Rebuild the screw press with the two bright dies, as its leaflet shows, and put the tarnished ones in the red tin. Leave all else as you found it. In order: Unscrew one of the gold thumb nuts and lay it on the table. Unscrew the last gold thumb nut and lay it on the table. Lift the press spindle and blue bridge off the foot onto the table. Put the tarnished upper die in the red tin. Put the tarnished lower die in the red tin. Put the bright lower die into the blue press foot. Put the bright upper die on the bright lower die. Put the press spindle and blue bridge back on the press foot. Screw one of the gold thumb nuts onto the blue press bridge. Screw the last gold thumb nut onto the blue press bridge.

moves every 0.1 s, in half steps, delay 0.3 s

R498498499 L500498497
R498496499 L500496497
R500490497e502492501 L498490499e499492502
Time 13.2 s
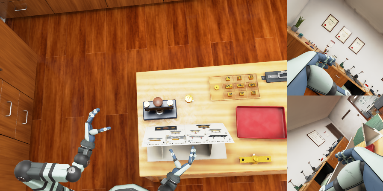C570 R505837302490486599600498510081t513490603i518589604m503589605r489590602e510819204 L420812333584492554555509417081t513510603i518411604m503411605r489410602e334816277

R500482497e500482503 L497482498e500482503
R497474498e500472503 L498474496e500474503
R497466498e500466503 L500466497e502466501
R500458497e500462500 L498458499e500460500
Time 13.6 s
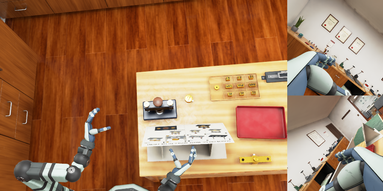C570 R505835302490486599600499510081t513490603i518589604m503589605r489590602e510819204 L420810333584492554555509417081t513510603i518411604m503411605r489410602e334816277

R500450497e502460497 L498450499e500458500
R498448499e504460495 L500446497e500458500
R498450499e502460497 L500450497e500460500
R500456497e500460500 L500458497e500460500
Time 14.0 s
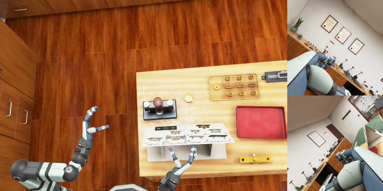C570 R505827302490486599600498510081t513490603i518589604m503589605r489590602e510811204 L419802333584492554555509417081t513510603i518411604m503411605r489410602e334808277

R500460497e502460501 L497460498e500460500
R498460499e502460501 L497458498e499460502
R497460498e500460503 L498460499e500460503
R498458496e499460502 L500460497e502460501
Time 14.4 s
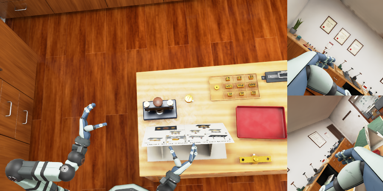C570 R505817302490486599600499510081t513490603i518589604m503589605r489590602e511802203 L420792333584492554555509417081t513510603i518411604m503411605r489410602e334799277

R500460497e500460503 L500462497e502460501
R500458497e500460503 L498458496e502460501
R498460499e500460503 L498460499e500460503
R498458499e500460500 L498458499e502460501
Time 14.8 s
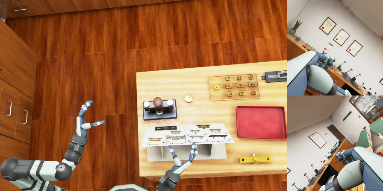C570 R505808302490486599600498510081t513490603i518589604m503589605r489590602e511793203 L420783333584492554555509417081t513510603i518411604m503411605r489410602e334790277

R498460499e500460503 L498460499e502460501
R498458496e502460501 L498458496e502460501
R498460496e500460503 L498460496e502460501
R500458497e500460503 L500460497e502460501
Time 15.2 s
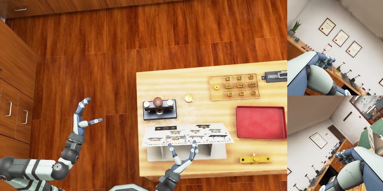C570 R505799302490486599600498510081t513490603i518589604m503589605r489590602e511784203 L420774333584492554555509417081t513510603i518411604m503411605r489410602e334781277

R498458499e500460503 L498458499e502460501
R498458499e499460502 L498458499e502460501
R498460499e500460503 L498460496e502460501
R498458496e502460501 L498458496e502460501
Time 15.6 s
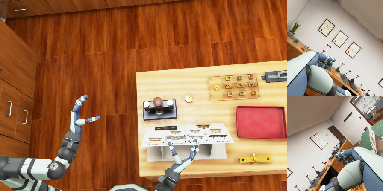C570 R505790302490486599600499510081t513490603i518589604m503589605r489590602e511775203 L420765333584492554555509417081t513510603i518411604m503411605r489410602e334772277

R498458496e502460501 L500458497e502460501
R498458496e499460502 L500458497e502460501
R498460499e500460503 L498460499e502460501
R498460499e500460503 L497460498e500460503
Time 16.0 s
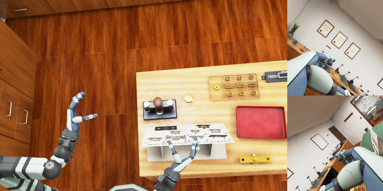C570 R505781302490486599600499510081t513490603i518589604m503589605r489590602e511766203 L420755333584492554555509417081t513510603i518411604m503411605r489410602e334763277

R498464499e499460504 L498464496e500460503
R498470496e498460509 L500470497e502462504
R498478496e500470507 L498478499e502472504
R498488499e499486504 L498488499e502486501
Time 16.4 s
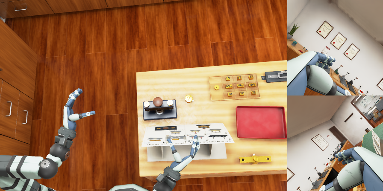C570 R505772302490486599600499510081t513490603i518589604m503589605r489590602e511757203 L419747333584492554555509417081t513510603i518411604m503411605r489410602e334754277

hold
L498496496
L498496496
R498496496
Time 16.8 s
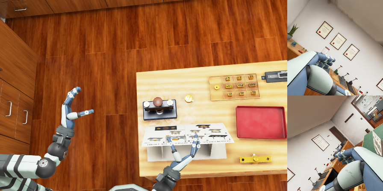C570 R505768302490486599600498510081t513490603i518589604m503589605r489590602e510750204 L420743334584492554555509417081t513510603i518411604m503411605r489410602e334747278

hold
B500501499
B501504495
B502510489
B504517483
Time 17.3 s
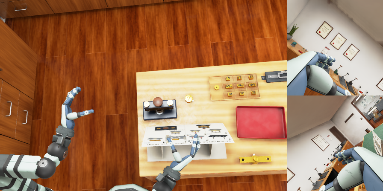C570 R505768302490486599600498510081t513490603i518589604m503589605r489590602e510751204 L419743333584492554555509417081t513510603i518411604m503411605r489410602e334748277

B506523477
B507529471
B508534466
B510539460
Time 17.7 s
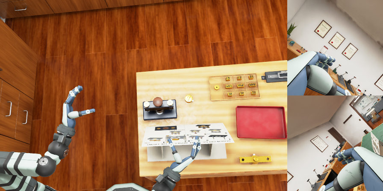C570 R505768300493486599600499507081t513490603i518589604m503589605r489590602e507751203 L421743335585492552552509415081t513510603i518411604m503411605r489410602e333748282

B511543455
B513548450
B514552447
B515555443
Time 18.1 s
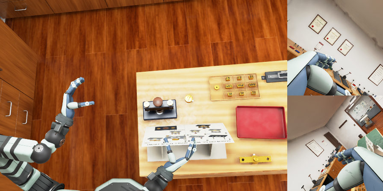C570 R502768300504486599600498496081t513490603i518589604m503589605r489590602e494751203 L421743343590492543543509410081t513510603i518411604m503411605r489410602e329748299

B516558440
B517561437
B517562435
B518564434
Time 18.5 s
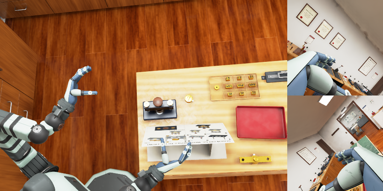C570 R498768298520486597598499480081t513490603i518589604m503589605r489590602e474751204 L426743354596492527528509404081t513510603i518411604m503411605r489410602e327748326

B518565433
B518565432
B518565432
B518565433
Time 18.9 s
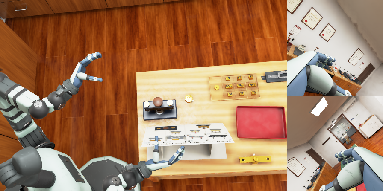C570 R492768298539486591592499461081t513490603i518589604m503589605r489590602e450751209 L433743366599492507508509401081t513510603i518411604m503411605r489410602e331748359

B518563435
B517561437
B516559439
B515556442
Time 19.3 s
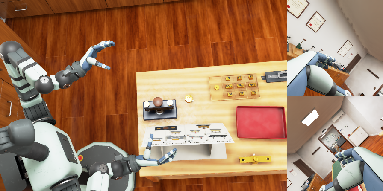C570 R487768298557486581582498442081t513490603i518589604m503589605r489590602e427751220 L443743378599492486487509401081t513510603i518411604m503411605r489410602e342748391

B514552446
B513548450
B512544455
B510539460
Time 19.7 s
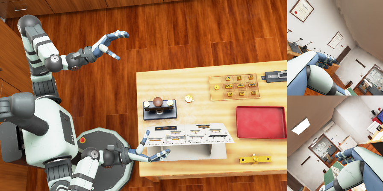C570 R482768300571486569569498428081t513490603i518589604m503589605r489590602e408751234 L454743386594492468469509405081t513510603i518411604m503411605r489410602e357748418

B509534465
B507529470
B505523476
B504518482
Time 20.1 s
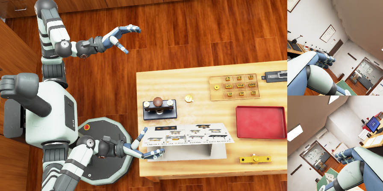C570 R479768301580486558558498419081t513490603i518589604m503589605r489590602e396751247 L463743391589492455455509411081t513510603i518411604m503411605r489410602e372748436

B503512488
B501505494
B500503496
B499508492
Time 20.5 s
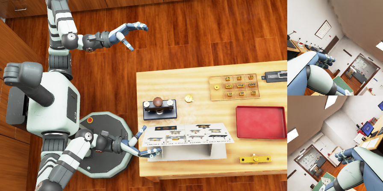C570 R477768302585486551552498414081t513490603i518589604m503589605r489590602e391751254 L468743393585492448449509415081t513510603i518411604m503411605r489410602e381747445

B498515484
B496523476
B496530469
B495536463
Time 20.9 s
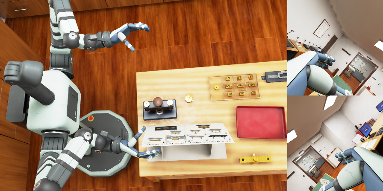C570 R476768301586486549550499413081t513490603i518589604m503589605r489590602e389751257 L469743391584492446447509416081t513510603i518411604m503411605r489410602e383747448

B495542457
B495548451
B494552446
B494556441
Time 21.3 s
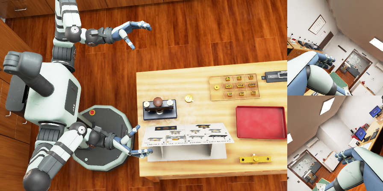C570 R469768303590486542542498409081t513490603i518589604m503589605r489590602e378750266 L471743394579492439439509421081t513510603i518411604m503411605r489410602e390748457

B494559438
B494562435
B494564434
B494565433
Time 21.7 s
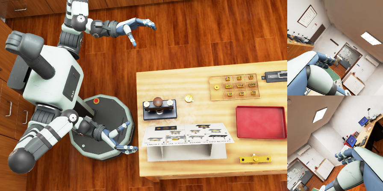C570 R457768306596486526526499403081t513490603i518589604m503589605r489590602e361751285 L474743396567492426427509432081t513510603i518411604m503411605r489410602e405747472

B494564433
B494563434
B493563435
B493559438
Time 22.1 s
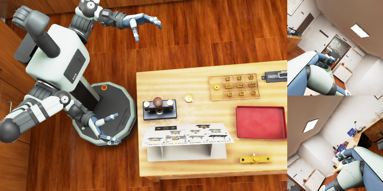C570 R443768314599486506506498400081t513490603i518589604m503589605r489590602e345751313 L478743398551492414415509449081t513510603i518411604m503411605r489410602e426748486

B494556441
B495553445
B495548450
B495542456
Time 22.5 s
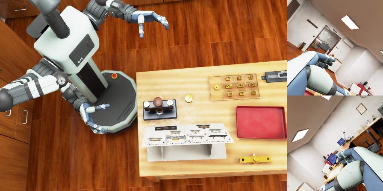C570 R432768324598486486486498401081t513490603i518589604m503589605r489590602e335751342 L483743400533492406406509467081t513510603i518411604m503411605r489410602e449748496

B495536462
B496529469
B497523476
B498516484
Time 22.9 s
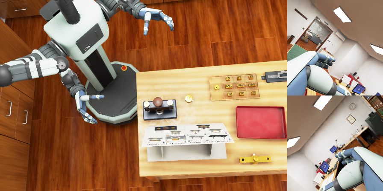C570 R425768334595486471470498405081t513490603i518589604m503589605r489590602e332751366 L487743400517492402402509482081t513510603i518411604m503411605r489410602e469748500

B499508491
B500503496
B500506494
B499513487
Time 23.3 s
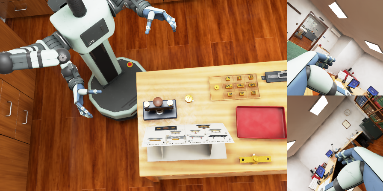C570 R422768339592486463463498407081t513490603i518589604m503589605r489590602e332751378 L489743400510492401401509490081t513510603i518411604m503411605r489410602e478747501

B499520480
B499527473
B499534466
B499540460
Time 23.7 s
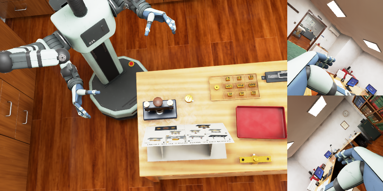C570 R419769338591486461460499408081t513490603i518589604m503589605r489590602e332751382 L488743397507493401401509492081t513510603i518411604m503411605r489410602e481747501

B500545455
B500550449
B500554445
B500558441
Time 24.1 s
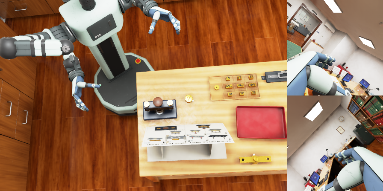C570 R418768346587486452452498413081t513490603i518589604m503589605r489590602e335750397 L493743398497492400400509502081t513510603i518411604m503411605r489410602e496748500

B501561438
B501563436
B500564435
B500564435
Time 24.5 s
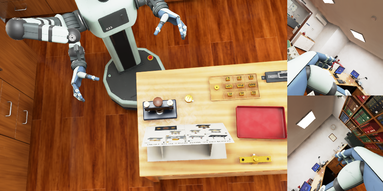C570 R415768355577486438437499422081t513490603i518589604m503589605r489590602e342751420 L498743394480492402402509519081t513510603i518411604m503411605r489410602e518747495

B501564435
B501563436
B500561438
B500559441
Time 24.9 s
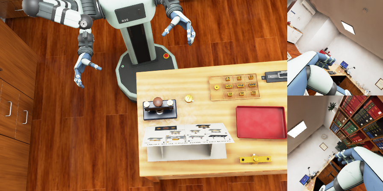C570 R416768368563486424423498436081t513490603i518589604m503589605r489590602e356751446 L504743390461492408408509538081t513510603i518411604m503411605r489410602e544748484

B500555445
B500551448
B500545453
B500540460
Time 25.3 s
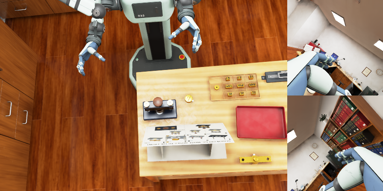C570 R418768380548486413412498452081t513490603i518589604m503589605r489590602e375751467 L509743384444492417417509555081t513510603i518411604m503411605r489410602e566748469

B499535465
B499528471
B500521479
B500514486
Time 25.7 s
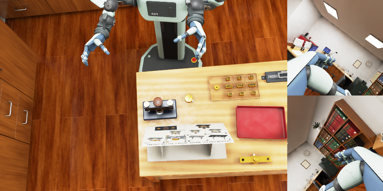C570 R422768388534486407406498465081t513490603i518589604m503589605r489590602e391751481 L512743379433492426426509567081t513510603i518411604m503411605r489410602e580748455

B499507493
hold
hold
hold
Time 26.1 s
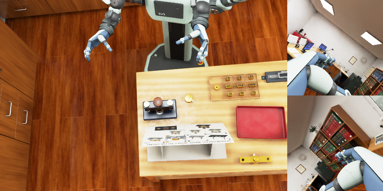C570 R424768392528486405404498472081t513490603i518589604m503589605r489590602e399751487 L514743376428492431431509572081t513510603i518411604m503411605r489410602e586747447

hold
hold
hold
hold
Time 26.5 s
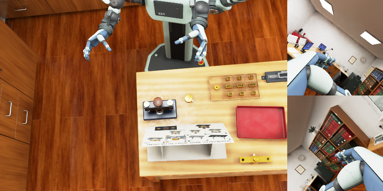C570 R422768392527486405404499472081t513490603i518589604m503589605r489590602e400751487 L512743377428492431431509572081t513510603i518411604m503411605r489410602e587747447

hold
hold
hold
Li501500500r500509501
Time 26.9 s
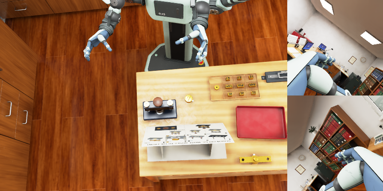C570 R423768392528486405404498472081t513490603i518589604m503589605r489590602e400751487 L513743376428492431431509572081t513510603i518411604m503411605r489410602e587747447

Lm501500500r500536496
Li502500500m502500500r502554473
Lr502544457
Lr502521462
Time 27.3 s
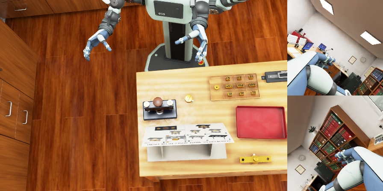C570 R423768392528486405404499472081t513490603i518589604m503589605r489590602e400751487 L513743377428492431431509572081t513510603i518411604m503411605r489412602e587747447

Lr501504480
hold
Lr500500496
Lr500499497
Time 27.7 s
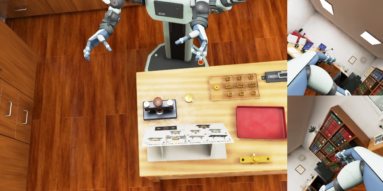C570 R423768392528486405404499472081t513490603i518589604m503589605r489590602e400751487 L513743376428492431431509572081t513510603i520411604m505411605r491467564e587747447

Ri501500500r500491501
Rm501500500r500464495
Ri502500500m502500500r502446473
Rr502456456
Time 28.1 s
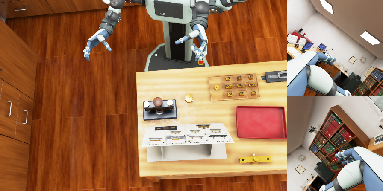C570 R423768392528486405404499472081t513490603i518589604m503589605r489590602e400751487 L513743376428492431431509572081t513511603i520411604m505411605r492467557e587747447

Rr502480460
hold
hold
R502500501502500501500i500499501r500500497 L500500503501500498500i500501501
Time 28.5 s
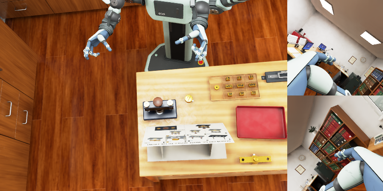C570 R423768392528486405404499472081t513490603i520589604m505589605r491537578e400751487 L513743376428492431431509572081t513511603i520411604m505411605r492466556e587747447

R506504499511498508500t500503501i500494501m500496500r500500499 L499506502508502489500t500496501i500506501m500504500
R511510496523496517500t500507501i500490501m500493500 L496514499514504478500t500493501i500510501m500507500
R516516489533494527500t500510501i500489500m500490500e476524499 L491524496522508467500t500490501i500511500m500510500
R520524483541490535500t500511500m500489500e468532486 L486534492528512459500t500490500m500511500
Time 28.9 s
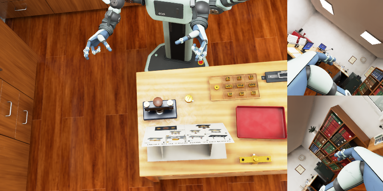C570 R423768392528487405404498472081t513489603i520589604m505589605r491534556e400751487 L513743376428493431431509572081t513511603i520411604m505411605r492466556e587747447

R523530479543484539500t500511500i500494499m500489500e473532483 L484542488530518455500t500489500i500506499m500511500
R525534476542480541500t500511500m500489500e478528479 L481550486530522455500t500489500m500511500e497516468
R529540471539472541500t500506500i500495500m500495500e482530474 L477562483528526456500t500494500i500505500m500505500e495520456
R534546468535466541500t500505500i500495500m500495500e483528475 L475574479522532459500t500495500i500505500m500505500
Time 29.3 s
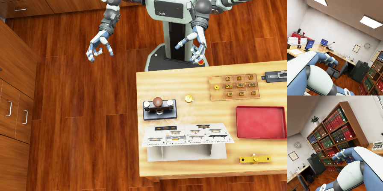C570 R426773389532515406407487466066t513499605i520576606m505579605r491534556e395755487 L510749375425521437438513577066t513501605i520424606m505421605r492466556e588749447

R538552466525460541500t500506500r500500499 L471582479512534467500t500494500r500500499
R540556462516456539500t501523496i499489499m500489498r500500498 L470588480502534474500t501477496i499511499m500511498r500500498
R540560462509454542500t500501500i500499500m500499500r501500500 L470590483491532481500t500499500i500501500m500501500r500500499
R543562462505452541500t500495500r500500501e492526467 L471590481485530484500t500505500
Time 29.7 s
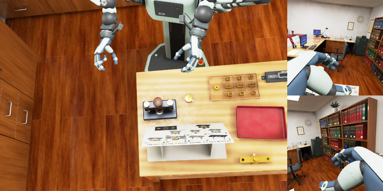C570 R433783383538552423422473443049t513509604i520570605m505570605r491534556e391761482 L505765372428557460460512591049t513491604i520430605m505430605r492466556e588753439

R542560464505452541500r500500501 L469590482483530480500r500500501
R541558465506454542500 L469590482483528473500
R538552466512456541500 L469586482490528463500
R534546468519458541500 L467578483496528455500
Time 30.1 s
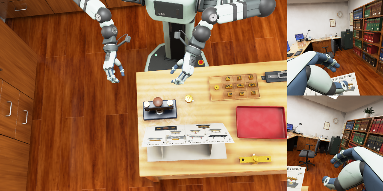C570 R442797374542571443457460419037t513516604i519566605m505566605r492534555e389767476 L498785367431568475486521597037t513484604i519434605m505434605r492466555e590761430

R530542473526460539500 L468570486504528451500
R529538474531462535500 L472558487511526448500
R528534476536464532500 L476550489515524449500
R525530479537468530500 L479542492519520454500
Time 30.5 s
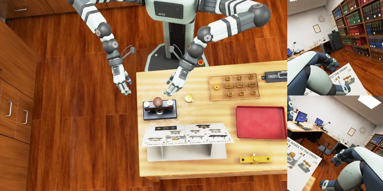C570 R450810367532588464500462408044t513511604i520568605m505567605r492534556e394767465 L491805363448584483514528595044t513489604i520432605m505433605r492466556e583764423

R519524484532476524500 L485534494518516461500
R516516489527482515500 L489522494513512472500
R510506497514490508500 L494510501508506486500
hold
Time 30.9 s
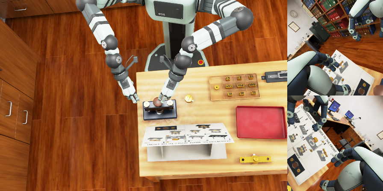C570 R455819361513599495533491406044t513511604i520568605m505567605r492534556e411762451 L487818360481598501539506592044t513489604i520432605m505433605r492466556e565759418

hold
hold
hold
hold
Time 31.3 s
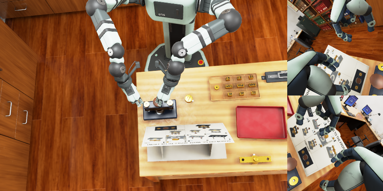C570 R457821360506599508541505409044t513511604i520568605m505567605r492534556e420762445 L486821359495599509544494589044t513489604i520432605m505433605r492466556e556759417

R502524504496500495500 L506524502498498506500
R507548508490498490500 L511548508495498514500
R510570510485498487500 L516570512491496518500
R513588512486498485500 L521588513493494520500
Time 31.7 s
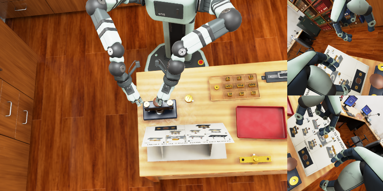C570 R457821360506600508541505409044t513511604i520568605m505567605r492534556e420762445 L486821360494599509544495590044t513489604i520432605m505433605r492466556e556759417

R513600512491496488500 L522598511
R514602511497496498500e487558473 L521600508500496500500
R513600509505496506500e512550464 L514600511503496490500
R516594509512494514500e532540459 L508596513506496485500
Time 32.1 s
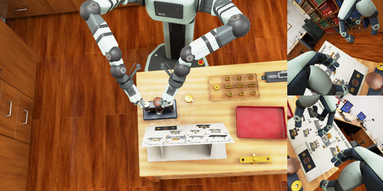C570 R459836361515599500542493410044t513511604i520568605m505567605r492534556e410771445 L489836361482598504541504591044t513489604i520432605m505433605r492466556e566767413

R514576508514496515500 L504578515506498485500
R511554506511498513500 L499554514505498486500
R505528506505498506500 L499528512e476516489
L500508507500500497500e495512494
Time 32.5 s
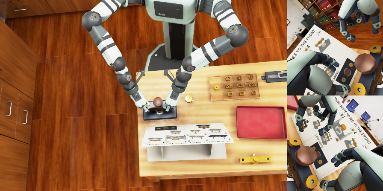C570 R462859363511599503546498411044t513511604i520568605m505567605r492534556e411781438 L492859363488599506539499592044t513489604i520432605m505433605r492466556e564775407

hold
hold
hold
hold
